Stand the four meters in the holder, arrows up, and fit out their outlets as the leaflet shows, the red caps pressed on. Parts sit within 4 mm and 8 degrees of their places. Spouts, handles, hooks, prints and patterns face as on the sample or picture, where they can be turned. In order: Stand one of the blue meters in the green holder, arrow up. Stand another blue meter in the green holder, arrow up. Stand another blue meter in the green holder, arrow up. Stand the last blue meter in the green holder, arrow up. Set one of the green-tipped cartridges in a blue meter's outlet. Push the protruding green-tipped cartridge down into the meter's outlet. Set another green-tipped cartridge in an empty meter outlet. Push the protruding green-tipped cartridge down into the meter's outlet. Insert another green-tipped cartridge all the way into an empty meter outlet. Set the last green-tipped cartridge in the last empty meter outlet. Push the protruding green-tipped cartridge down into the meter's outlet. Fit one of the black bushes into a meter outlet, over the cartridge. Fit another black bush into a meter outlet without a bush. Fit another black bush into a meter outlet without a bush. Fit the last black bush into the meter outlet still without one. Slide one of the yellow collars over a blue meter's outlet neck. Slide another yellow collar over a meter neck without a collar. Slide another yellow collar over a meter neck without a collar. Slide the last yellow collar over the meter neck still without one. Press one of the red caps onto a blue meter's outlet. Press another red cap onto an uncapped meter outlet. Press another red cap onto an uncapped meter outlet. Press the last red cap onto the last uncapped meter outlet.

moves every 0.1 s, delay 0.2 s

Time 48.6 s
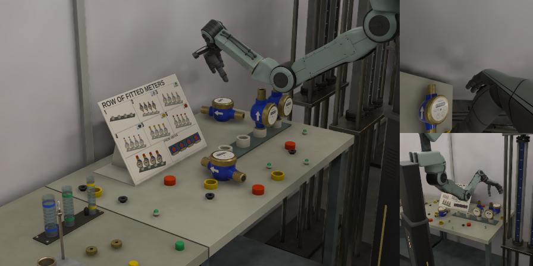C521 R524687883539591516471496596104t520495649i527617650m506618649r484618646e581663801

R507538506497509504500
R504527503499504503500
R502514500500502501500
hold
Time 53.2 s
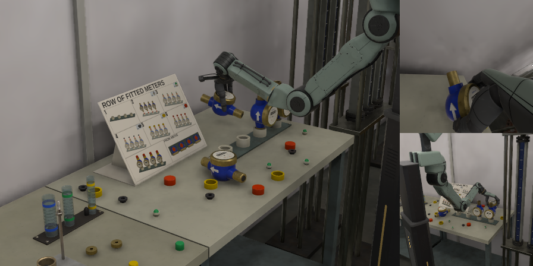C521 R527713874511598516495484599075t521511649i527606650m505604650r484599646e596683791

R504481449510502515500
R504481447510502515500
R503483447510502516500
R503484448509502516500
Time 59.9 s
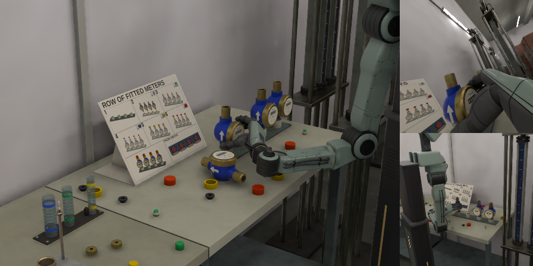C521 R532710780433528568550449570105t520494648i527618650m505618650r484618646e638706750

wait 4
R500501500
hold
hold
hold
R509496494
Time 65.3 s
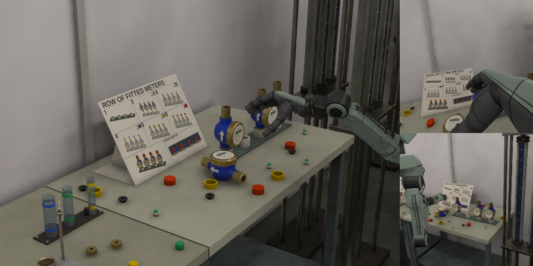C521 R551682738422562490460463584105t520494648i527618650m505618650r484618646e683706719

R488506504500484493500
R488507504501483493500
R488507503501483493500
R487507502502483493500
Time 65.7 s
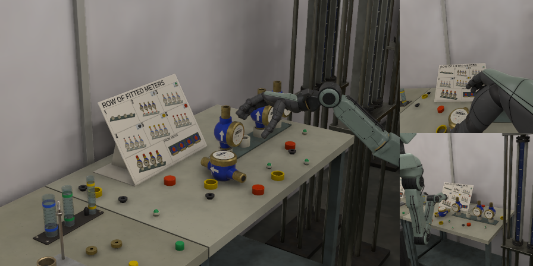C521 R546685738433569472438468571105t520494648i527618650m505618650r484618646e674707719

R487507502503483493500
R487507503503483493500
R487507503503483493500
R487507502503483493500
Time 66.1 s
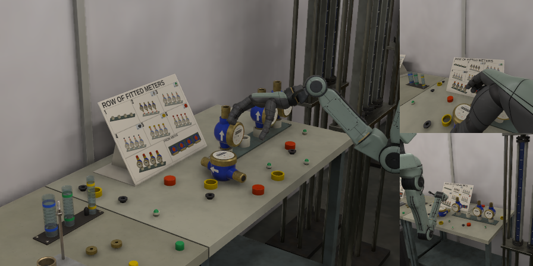C521 R541689739450577459418474551105t520494648i527618650m505618650r484618646e660706724

R487507502504483494500
R487507502504484494500
R487507501505484494500
R486507501505483495500
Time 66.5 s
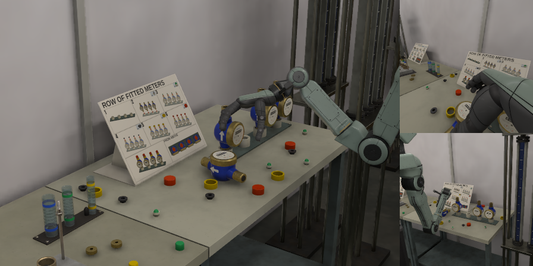C521 R536692740471583453405481526105t520494648i527618650m505618650r484618646e646702732

R486507501505483495500
R487507501506483495500
R487507500507483496500
R487508500507483496500
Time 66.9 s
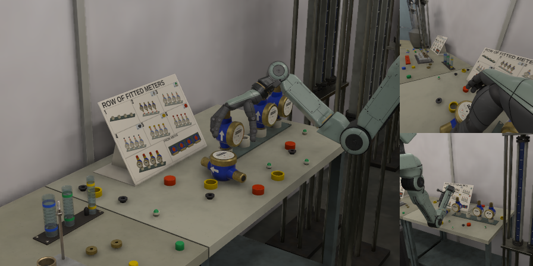C521 R531696740491588454401489498105t520494648i527618650m505618650r484618646e632696739

R488510500506484497500
R489512500506486498500
R492517500505490498500
R496518499503494499500
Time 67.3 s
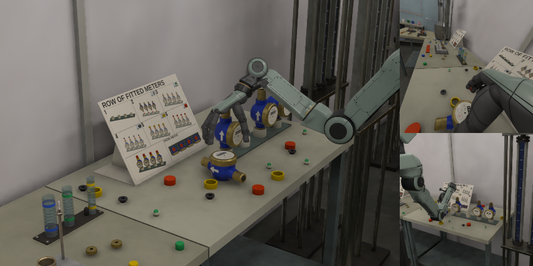C521 R526700740508592463404497471105t520494648i527618650m505618650r484618646e619688743

R499511500
hold
hold
R500499500500500500500
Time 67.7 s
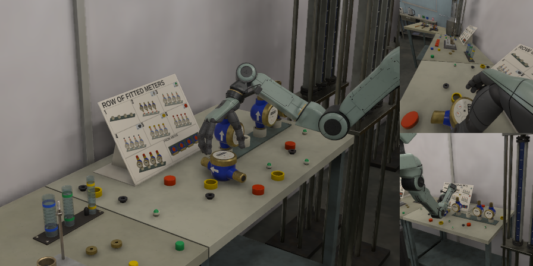C521 R524707740514594468408500461105t520494648i527618650m505618650r484618646e616686743

hold
hold
hold
R500511500
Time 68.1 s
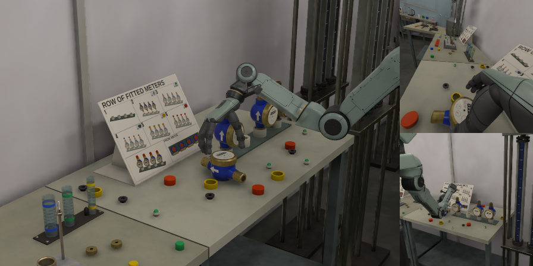C521 R524707741514594468408500461105t520494648i527618650m505618650r484618646e616686744

R499521501
R499523501
R499520501t500504501i500498500m500499500r500499500
R501517500t500505501i500495500m500495500r500496500
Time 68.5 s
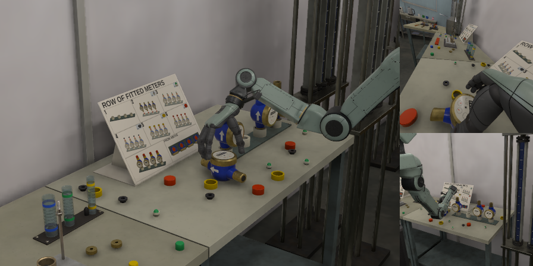C521 R524713741514594468408500461105t520494648i527618650m505618650r484618646e617686743

R501513500t500506500i500495500
R500509500i500495500m500495500r500496500
R500507500t500504500i500496500m500495500r500496500
R500506500t500504500m500498500r500495500
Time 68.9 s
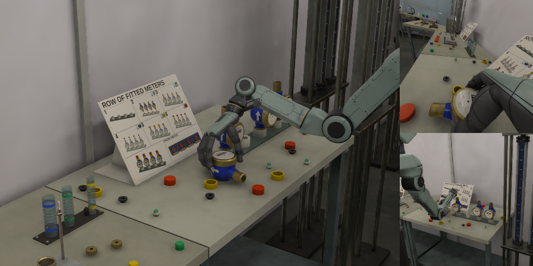C521 R524720741514594468408500461094t520500649i527612650m505613650r484615646e618688742

R500505500t500512501i500493501m500496500
R500504500t500501500i500499500m500499500r500499500
R500504500t499499500
R499504500
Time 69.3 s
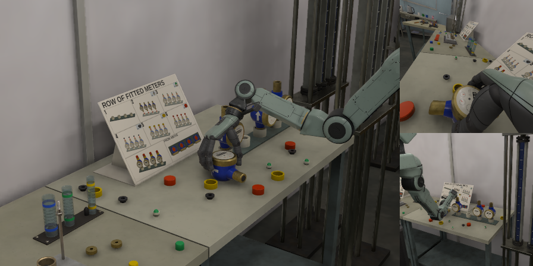C521 R524722741514594468408500461083t520505649i527606650m505609650r484610646e619688742

R499504500i500499500m500498500r500499500
R500503500i500495500m500495500r500496500
hold
R500501499i500495500m500499500r500495500
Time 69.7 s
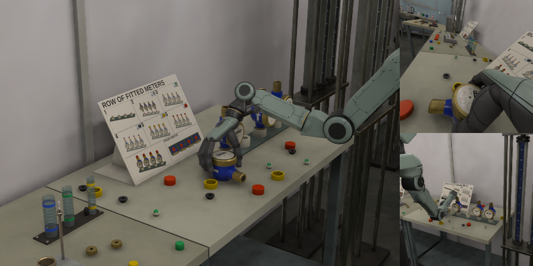C521 R524724741513594468408500461086t519502649i527607650m505608650r484609646e619688742

Rt500506501m500498500r500494500
Rt501522500i500491500m500494499
R500500500t502537497i500483499m500490499
Rt503540495i499480498m500488498
Rt502535496i499479498m500487498
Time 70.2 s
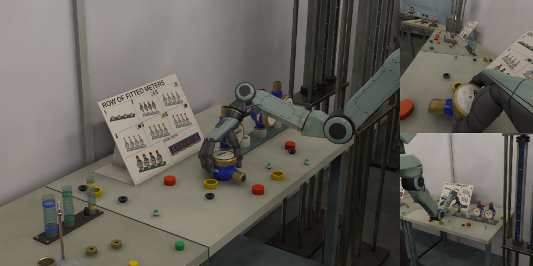C521 R524724741513594468408500461080t519505649i527603650m505605650r484601646e620689742

hold
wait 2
R500491499503499503500
R501482499506499506500
R503469502508499509500
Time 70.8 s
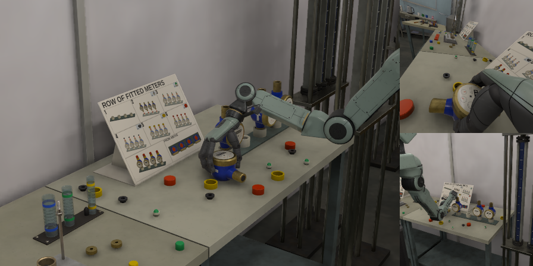C521 R524724741513594468408499461075t519510649i527602650m505605650r484601646e620689742

R507461507509498511500
R511451514510498512500
R513448520511499513500
R514449522511498514500
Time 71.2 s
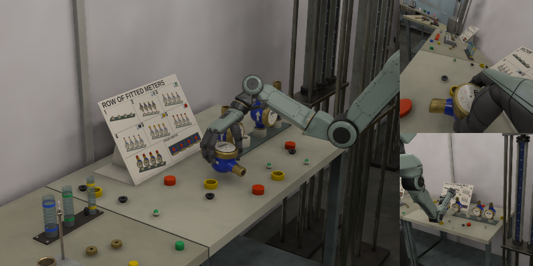C521 R525715742502598479409492459075t519510649i527603650m504605650r484601646e624692740

R516452521511498514500
R516452521511498514500
R516452521510498514500
R516453521510498514500
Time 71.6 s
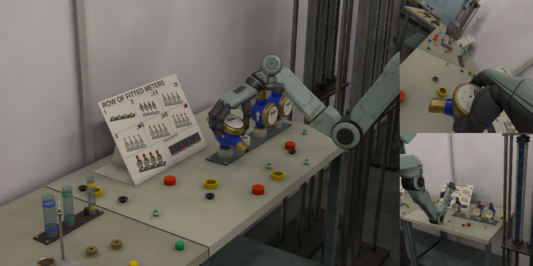C521 R530694752481598495413481455075t520510649i527603650m505605650r484601646e628693742

R515457522511498514500
R514464524511498514500t499533496m501487498
R514471525511498514500
R514481526511498514500
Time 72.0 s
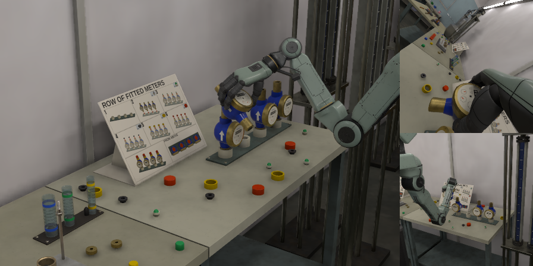C521 R536675763460591509420470448075t521509649i528602650m505605650r484601646e630693746

R514490527512498514500
R513502529512499513500
R512511531512499513500
R511521532513499513500
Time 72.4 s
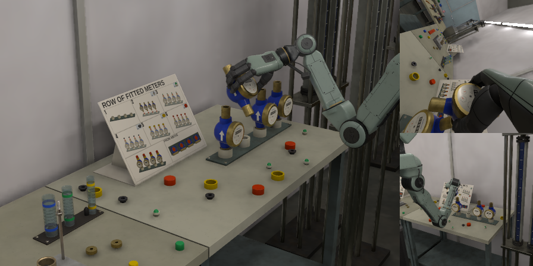C521 R540667775441578522429463440075t521509649i528602650m505605650r484601646e638696748

R510529533513500512500
R509535533513500512500t497534496
R508537532513500511500
R508537530512500511500
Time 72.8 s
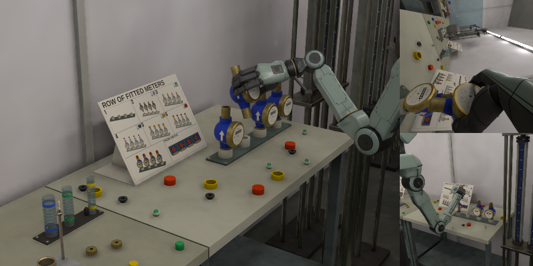C521 R544676790427559534437462432075t522509649i528602650m505605650r484601646e650701744

R508535528511500510500
R506530520508500507500
R504522510505500504500
R502511502t495534496m501488498
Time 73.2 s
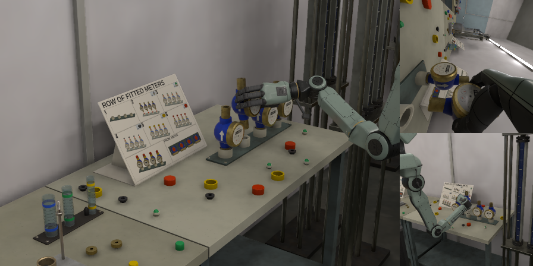C521 R546694805418539542444464425075t522509649i528602650m505605650r484601646e658703740

hold
hold
R502496499
hold
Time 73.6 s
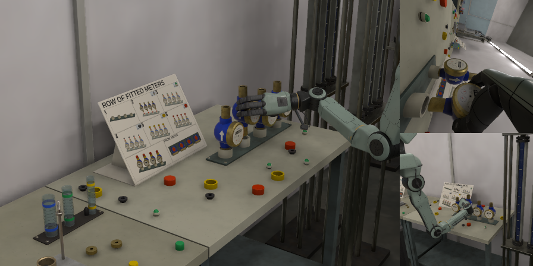C521 R547701808417534544445465424075t521509649i528602650m506605650r484601646e659704739

hold
hold
R502496499500498499500
R502496500500497497500
R502497501500497496500
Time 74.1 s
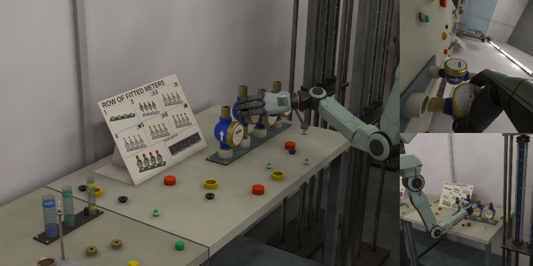C521 R547700808417535544445465424075t521509649i529602650m506605650r484601646e659704739

R502497501500497496500
R502500500500497497500
R502504499500498498500
R501508499500499499500
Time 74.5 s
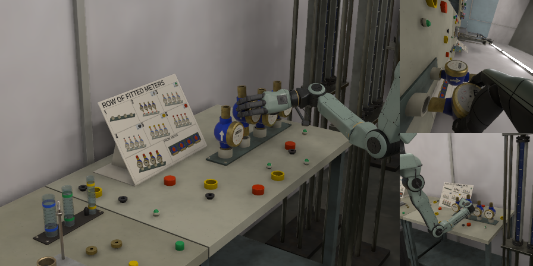C521 R547701808417539540447468421075t521509649i529602650m506605650r484601646e657703743

R501510499
R501513499
R501517500500500499500
R501518501t501532496i499478498m502485498r500494499
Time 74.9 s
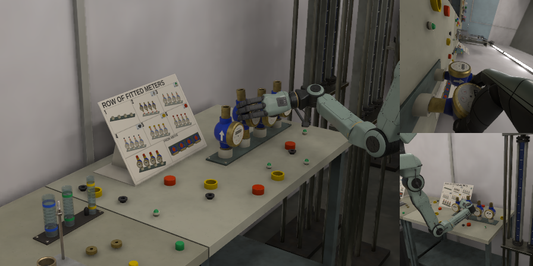C521 R547704808417541538448469420075t518510649i528603650m506605650r484601646e657702743

R501519502t507533496i500479499m501487499r501495499
hold
hold
hold
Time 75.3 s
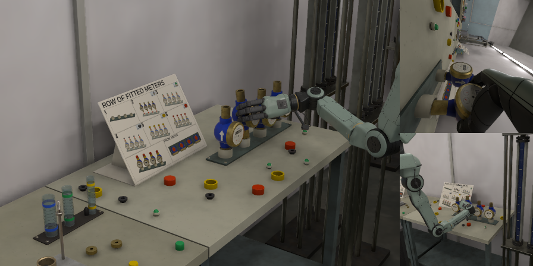C521 R547706808416540538449469420074t512512648i527603649m504608649r483603645e657702743

Rr501494500
hold
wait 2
R502507504
R502501504
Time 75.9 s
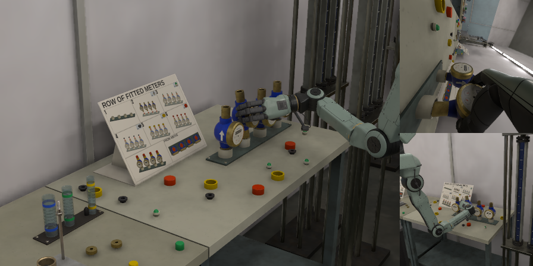C521 R547706807416539537449469420073t514514648i528603649m504609649r482604645e657702743

R501494503
R501489501
R499485499t501531496r501495500
R498483498t497532496m500488499r501496500
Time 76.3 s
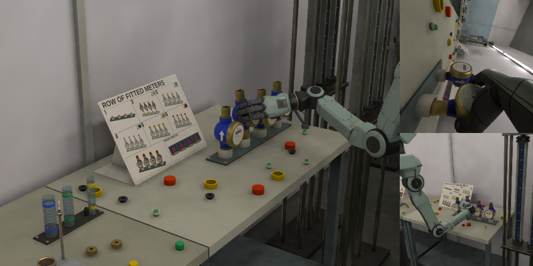C521 R547705808417541538449469420073t519513649i529602650m505608649r483602645e657702743

R499488497t494532496
hold
Rt493532495r500498500
R502497500
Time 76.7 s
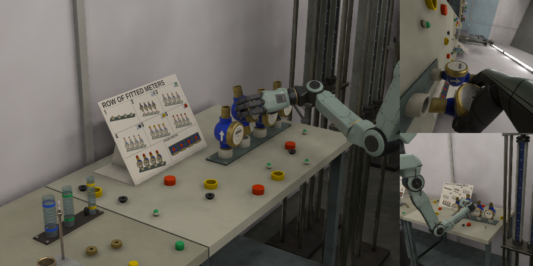C521 R546700808417542538448470420073t522512649i529602650m505606650r484600645e656702744

R502496500
Rt493532495m501489499
hold
hold
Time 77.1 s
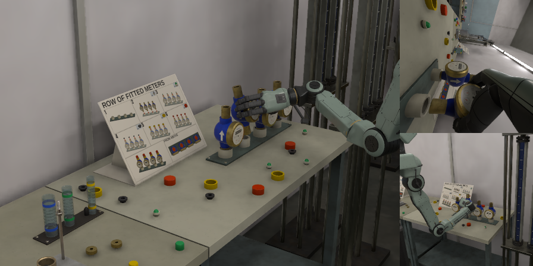C521 R546701808417542538448469420073t521511649i529601650m505606650r483600645e656702744

Rt493533495i498482499r501496500
hold
R502496499
Rt492532495
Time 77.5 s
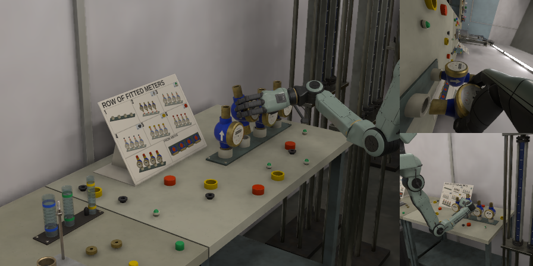C521 R546701808417542538448469420073t519511649i529601650m506606650r484600645e656702744

hold
R502497499
hold
R502497499501500501500
